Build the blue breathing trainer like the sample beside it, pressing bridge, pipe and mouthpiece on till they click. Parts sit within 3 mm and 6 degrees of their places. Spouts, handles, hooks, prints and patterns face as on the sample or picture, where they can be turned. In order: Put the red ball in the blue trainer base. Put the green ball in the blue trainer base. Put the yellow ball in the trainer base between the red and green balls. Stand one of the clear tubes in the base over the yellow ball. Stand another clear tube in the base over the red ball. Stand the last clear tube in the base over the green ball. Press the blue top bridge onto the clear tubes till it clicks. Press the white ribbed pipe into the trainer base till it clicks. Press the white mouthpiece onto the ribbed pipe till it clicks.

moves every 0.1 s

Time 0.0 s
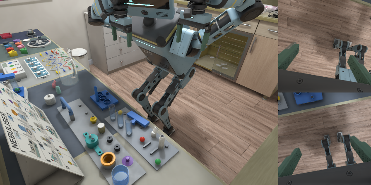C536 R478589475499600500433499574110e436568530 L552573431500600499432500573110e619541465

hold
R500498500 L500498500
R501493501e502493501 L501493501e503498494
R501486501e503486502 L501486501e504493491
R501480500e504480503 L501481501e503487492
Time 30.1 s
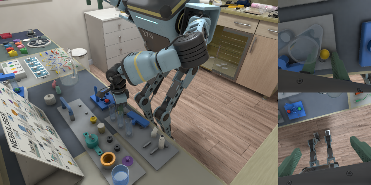C536 R445549492500600501437499577110e415524557 L477650412500600500466500594023e543560390

L500500500500500500500
hold
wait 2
L500493500500499500500
L499485501500498500500
L494475507500494500500
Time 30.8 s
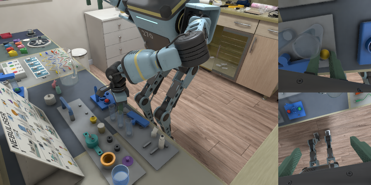C536 R445549492500600501437499577110e415524557 L477648412500600500465500594021e544558390

L487470514500490500500
L478475524500489500500e477485510
L470484531500489500500
L467493535500491500500
L467499536500492500500
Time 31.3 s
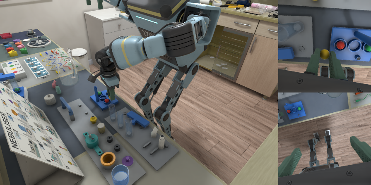C536 R444549492500600501437499577110e415524557 L464636426500600500448500585021e531553396

L468503534499492500500e462503523
L471505531500492500500e466503523
L481506521500493500500
L491506510500494501500
L497504503
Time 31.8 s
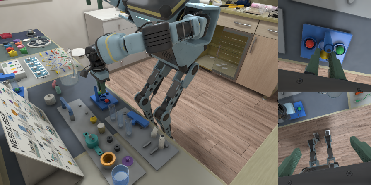C536 R444549493500600501437499577110e415524557 L452638439501600500437501578021e516556405

hold
hold
hold
L500504499
L500509499
L501513499
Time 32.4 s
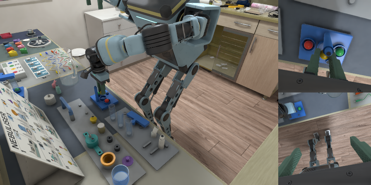C536 R445549492500600501437499577110e415524557 L452640439500600500436500577021e516557406

L501514499
L500512499
L500509500
L500505500
hold
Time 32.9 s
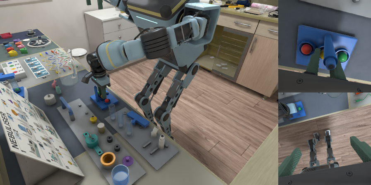C536 R445549492500600501437499577110e415524557 L452646439500600500436500577021e515561406

hold
L500500500500500500507
hold
hold
hold
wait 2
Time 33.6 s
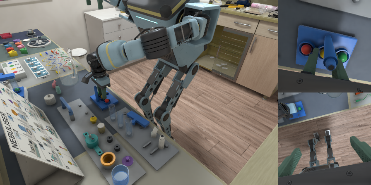C536 R445549492500600501437499577110e415524557 L452646439500600500436500577028e515561406

L500493500
L500483500
L501470497500505500500
L503460494500510500500e509476495
L508458485500513499500e516475491
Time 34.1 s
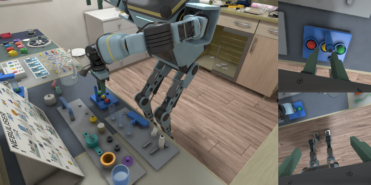C536 R444549492500600501437499577110e415524557 L452637438500600500440500580028e518554404

L513462476500515499513e524480486
L519472466501515500500e530487483
L522483460501514500500e532493482
L524494457500512499500e532500483
L524499456500510499500e532501485
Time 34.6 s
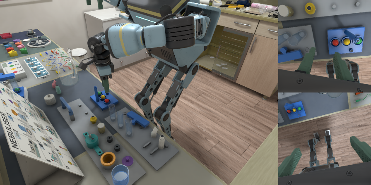C536 R445549492500600501437499577110e415524557 L461621421500600500463500593041e534547395

L523505458500510499500
L520505463500511500500
L514507476500510500500
L506506489500507500500
L501503497
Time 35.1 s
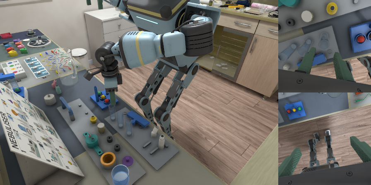C536 R445549492500600501437499577110e415524557 L471624403500600500482500598041e546550390

hold
hold
hold
L497507499
L494514498
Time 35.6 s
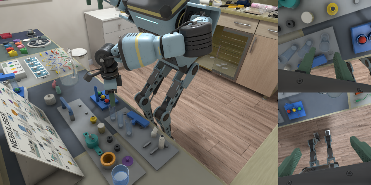C536 R445549492500600501437499577110e415524557 L471626402500600500482500598041e545551390

L495521498
L497523499
L499522499e495507501
L499517500
L500509500
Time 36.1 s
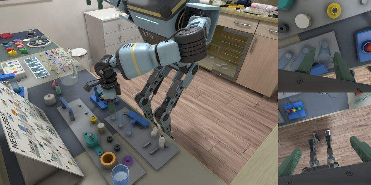C536 R445549492500600501437499577110e415524557 L469637402500600500482500598041e542556391

hold
hold
L500500501500500500485
hold
hold
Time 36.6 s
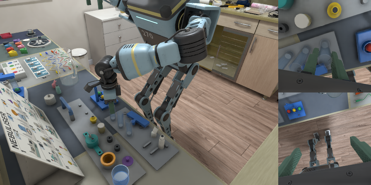C536 R445549492500600501437499577110e415524557 L470637402500600500482500598028e542556391

L500500500
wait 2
L500491500
L499482501
L498473504
L495470510
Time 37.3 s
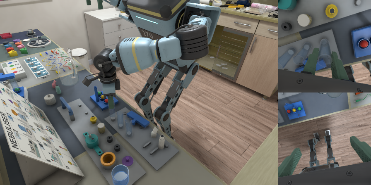C536 R445549492500600501437499577110e415524557 L469628403500600500482500598028e543553391

L488477525e487487506
L481490540e475491511
L477498548e468495515
L477501550e466498517
L478503549e466500519
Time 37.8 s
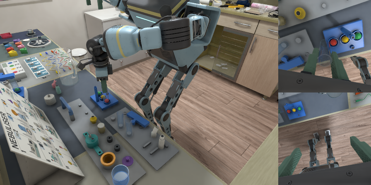C536 R444549492500600501437499577110e415524557 L460624423500600500482500598028e530549397

L479505545e466502521
L484506533
L490506521
L496505509
hold
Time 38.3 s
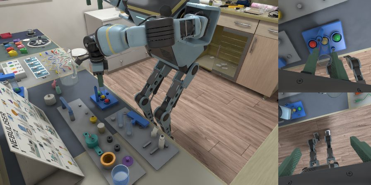C536 R444549492500600501437499577110e415524557 L452627439501600500482500598028e518551404

L500500500
hold
hold
L500503499499500500500
L499506499
L499509499500500499500
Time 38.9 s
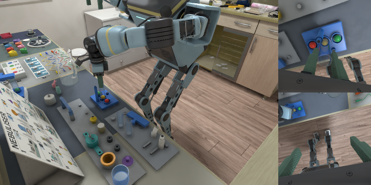C536 R445549492500600501437499577110e415524557 L452629439501600500482500598028e518551405

L500509499
L500509500
L500508500
L500508500
L500507500
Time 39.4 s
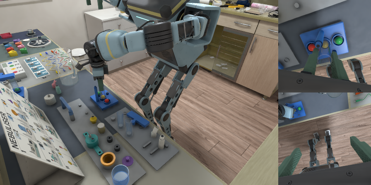C536 R445549492500600501437499577110e415524557 L452633439501600500482500598028e517554405

L500504500
hold
hold
L500500500500500500509
hold
hold
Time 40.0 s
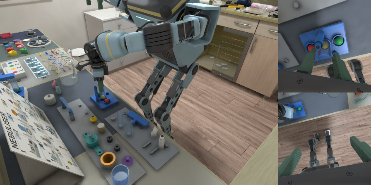C536 R445549492500600501437499577110e415524557 L452634439501600500482500598037e517555405

hold
hold
hold
hold
L500492500
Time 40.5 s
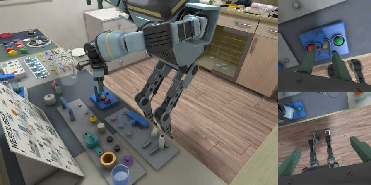C536 R445549492500600501437499577110e415524557 L452634439501600500482500598037e517555405

L500483500
L501476500500502500500e503484500
L502475497500505500500
L509480485500509500500
L518488471500513500505
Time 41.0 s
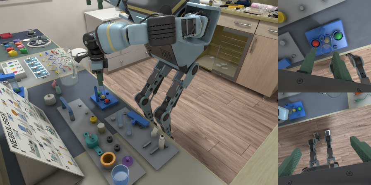C536 R444549493500600501437499577110e415524557 L454623436501600500490501599037e521549403

L524493460501513500500
L528497455501511500500e538500479
L529499454500509500500e539499481
L529499453500508500500e537501484
L529500453500509500500e538502486
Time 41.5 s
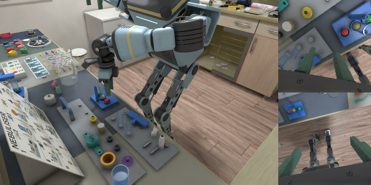C536 R445549492500600501437499577110e415524557 L468621412500600500510500599042e541549392

L528502454500510500500e534504489
L526504456500512500500e532506491
L524506460500513500500e527508493
L516506474500511500500e517505496
L507505489500508499500
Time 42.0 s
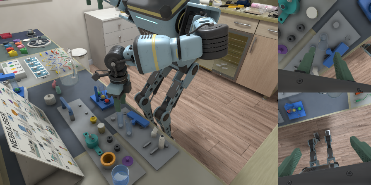C536 R445549492500600501437499577110e415524557 L481623391500600500531500595042e557552388

L501503498
L500502500500501500500
hold
hold
hold
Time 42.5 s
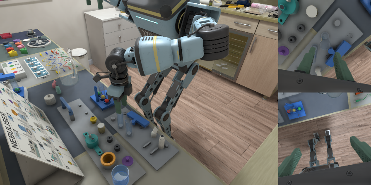C536 R445549492500600501437499577110e415524557 L482624390500600500534500594042e557552388

hold
hold
L496506501
L493513502
L494521502
L496524500
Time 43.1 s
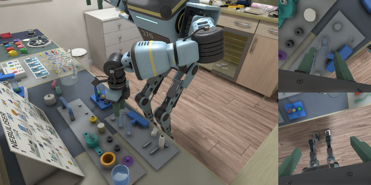C536 R444549492500600501437499577110e415524557 L480629391500600500534500594042e555555388

L498523500
L500517500
L500509500
hold
hold
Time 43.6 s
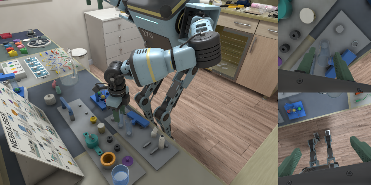C536 R445549492500600501437499577110e415524557 L479637391500600500534500594042e553558388

L500499500500500500484
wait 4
L500500500500500500497
hold
hold
L500493500
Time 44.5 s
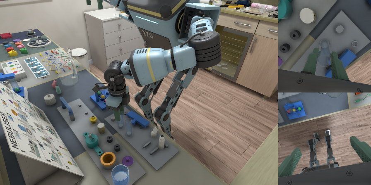C536 R445549492500600501437499577110e415524557 L479636391500600500534500594027e553558388

L500486500
L499478503e500486501
L496474508
L488477521
L482485534
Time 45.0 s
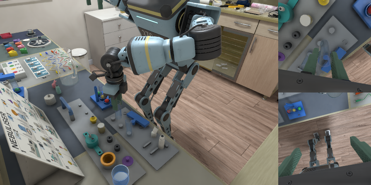C536 R445549492500600501437499577110e415524557 L476625397500600500534500594027e552553389

L479492541
L478496543e470494509
L477499544e468494512
L477500544e467497513
L478502542e468499515
